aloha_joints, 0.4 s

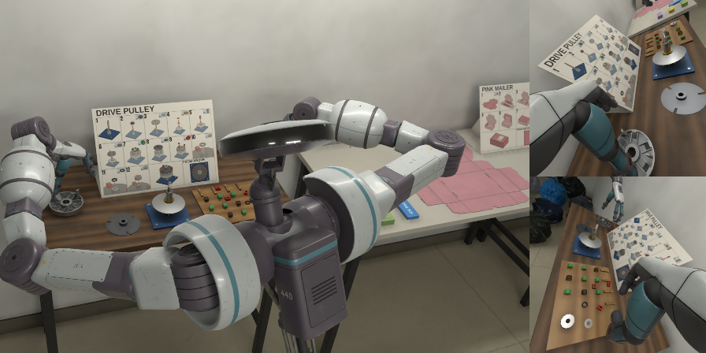R joints 126 89 -101 118 99 -51 -20, 595 -417 155, 1 -1 -100, 72 69 0, 21, tips 24 30 133, 25 87 135, 8 54 93. L joints 89 31 -46 73 84 -81 -46, 860 147 108, 0 -1 -100, -25 97 -1, 119, tips 22 13 152, 30 -128 154, 6 -130 155. Torso joints 423. Camera -622 759 1326, 58 -57 -59, -62 -77 13
[1.559, 0.539, -0.796, 1.274, 1.469, -1.416, -0.802, 1.00, 0.022, 0.013, 0.152, 0.030, -0.128, 0.154, 0.006, -0.130, 0.155, 2.202, 1.555, -1.767, 2.053, 1.733, -0.889, -0.341, 0.17, 0.024, 0.030, 0.133, 0.025, 0.087, 0.135, 0.008, 0.054, 0.093, 0.423]

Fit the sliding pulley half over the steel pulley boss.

[1.570, 0.523, -0.792, 1.148, 1.463, -1.415, -0.909, 1.00, 0.022, 0.013, 0.152, 0.030, -0.130, 0.154, 0.006, -0.130, 0.154, 2.202, 1.556, -1.766, 2.053, 1.735, -0.889, -0.342, 0.17, 0.024, 0.029, 0.133, 0.025, 0.087, 0.135, 0.008, 0.054, 0.093, 0.423]
